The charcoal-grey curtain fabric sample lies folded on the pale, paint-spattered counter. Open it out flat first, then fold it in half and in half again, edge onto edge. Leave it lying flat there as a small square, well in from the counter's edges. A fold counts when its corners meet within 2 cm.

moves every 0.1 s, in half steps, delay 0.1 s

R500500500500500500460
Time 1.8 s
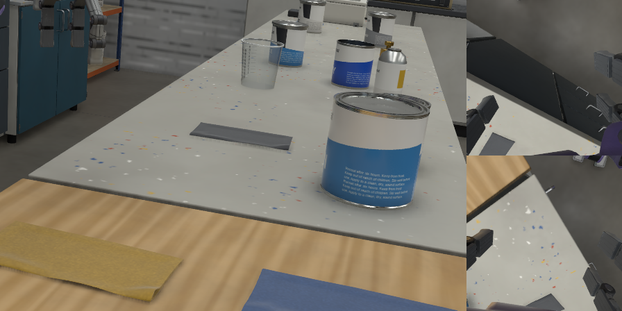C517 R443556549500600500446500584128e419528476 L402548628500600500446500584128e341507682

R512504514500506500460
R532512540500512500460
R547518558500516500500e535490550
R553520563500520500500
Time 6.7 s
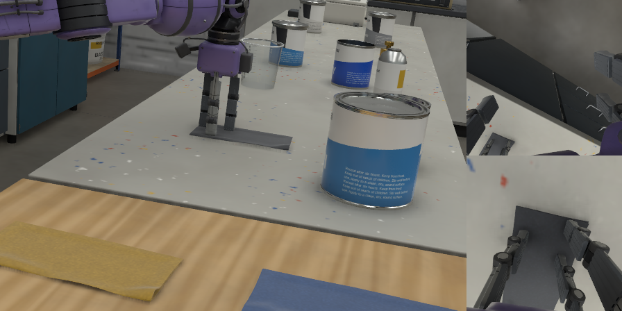C517 R502596615500600500518500598047e442538556 L402548627500600500446500584128e341507682

R500512500
R502502500500500500500
R500502500
R500502500
hold
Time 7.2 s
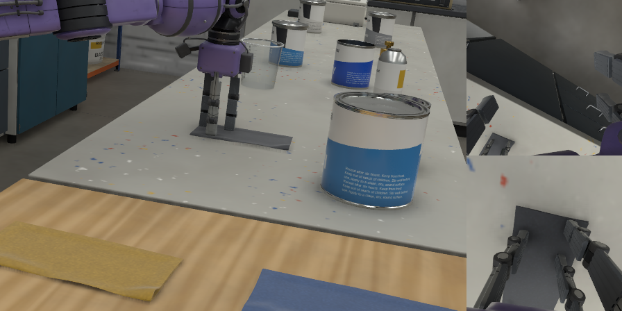C517 R502596615500600501518499598047e442539556 L402549628500600500446500584128e341507682

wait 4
R498504498498500500500
R490504483
R479504467
R475504455
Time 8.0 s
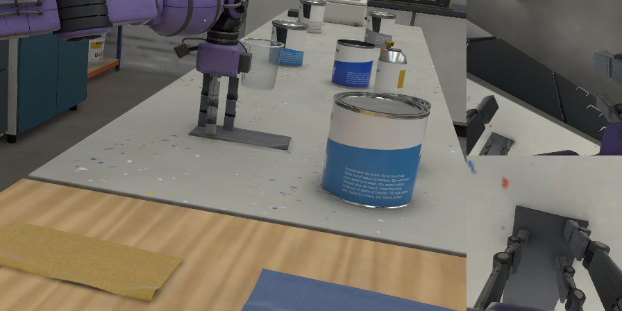C517 R501596614500600500518500598047e443538553 L402549628500600500446500584128e341507681

R475504455
R474504457
R474504457
R475504455
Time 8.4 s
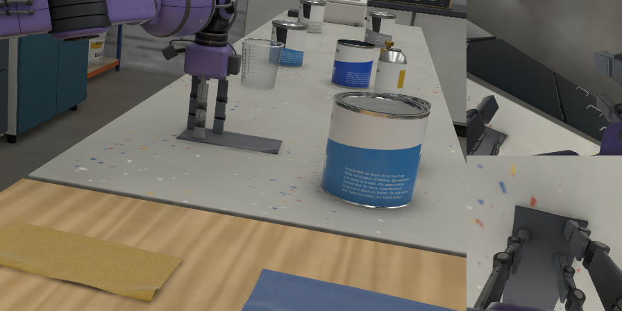C517 R496596605500600500518500598047e444536538 L402548628500600500446500584128e341507682

R475504455e494488442
R473502455
R476502459
R491498477
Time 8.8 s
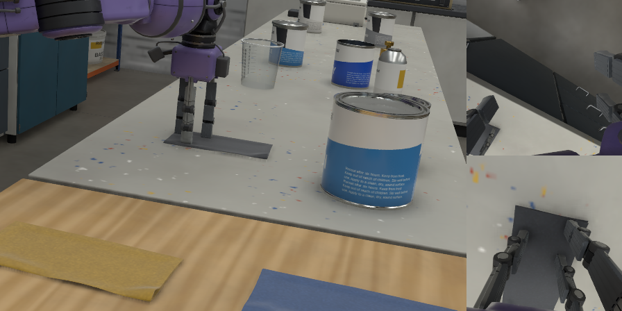C517 R490596596500600500518500598047e443533525 L402548627500600500446500584128e341507682

R507494495
R534488513
R556484522
R566494525
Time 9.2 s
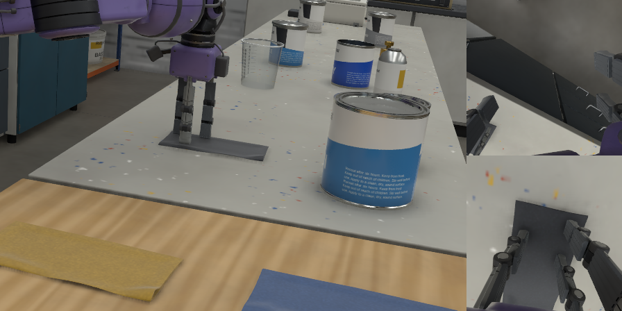C517 R492595594500600500519500598047e443533525 L402548627500600500446500584128e341507682

R564506521
R540508514
R515502506499500496500
hold
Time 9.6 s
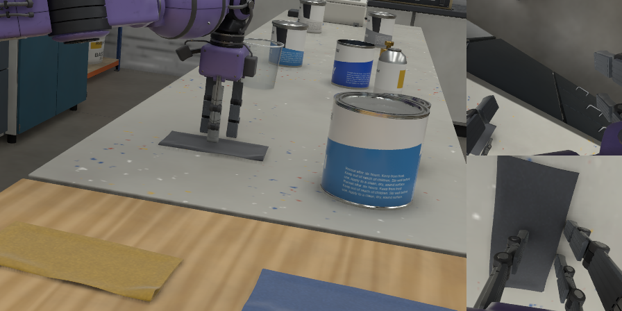C517 R504595598499600500518501598047e444537539 L403549628500600500446500584128e341507681

hold
R500500500
R502500502
R503500506
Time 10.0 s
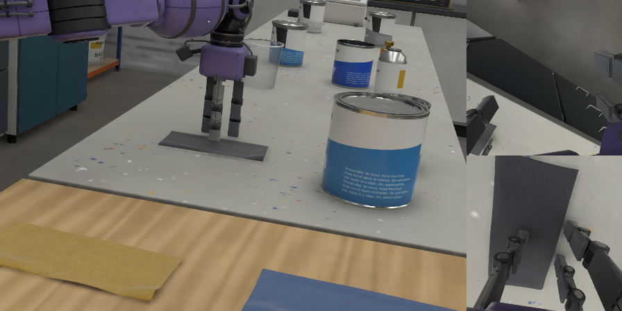C517 R504594598500600500518500598047e444537539 L402548628500600500446500584128e341507682

R503500508
R503500508
R503502504
R500504500
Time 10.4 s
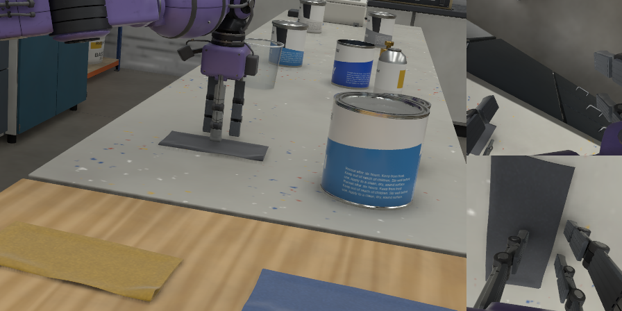C517 R505594599500600500519500598047e444537541 L402548628500600500446500584128e341507682

R500504500
R500504500
R500506500
R500506500
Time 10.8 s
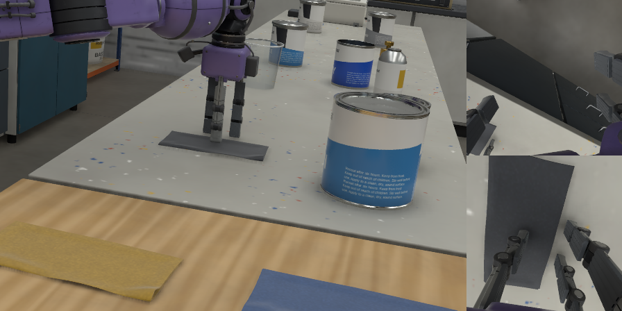C517 R505595600500600500518500598047e444537541 L402548627500600500446500584128e341507682

R500504500
R500504500
R500506500e498494500
R500506500
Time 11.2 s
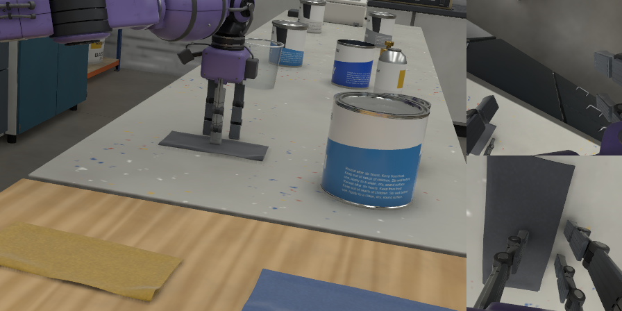C517 R505596600500600500518500598047e444538541 L402548627500600500446500584128e341507682

R500500500
hold
hold
hold
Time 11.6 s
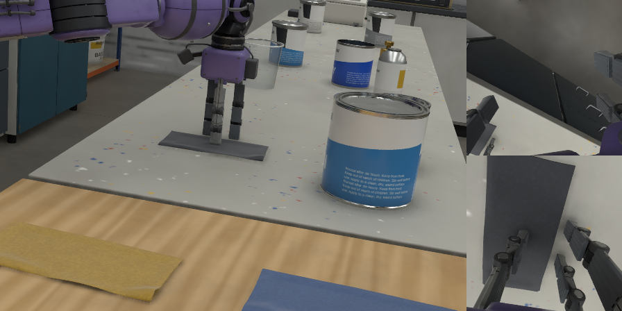C517 R505596599500600499518501598047e444537541 L402549628500600500446500584128e341508682

hold
hold
R500500500500500500460
R500500502
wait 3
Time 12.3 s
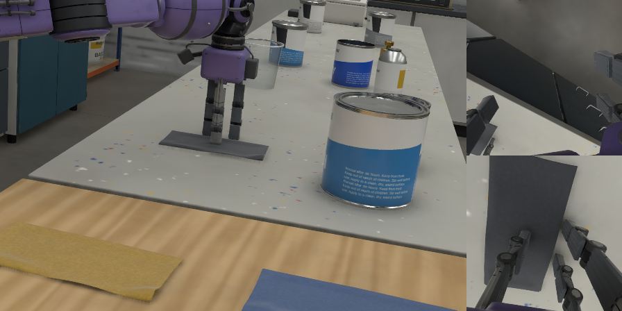C517 R505596600500600499519501598035e444537541 L402548627500600500446500584128e341508682

hold
R500500502
hold
R499494496
